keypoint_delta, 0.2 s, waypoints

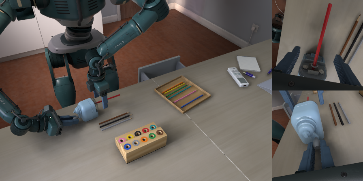R -258 734 668, 76 42 51, 55 1 -83, 13. L -154 697 750, 1 100 0, 55 -1 -83, 73. Base. Camera 762, 0 65 76, 100 0 0

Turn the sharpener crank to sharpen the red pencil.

R500499501502502494497502501 L468510479498500500497500499 B499500500
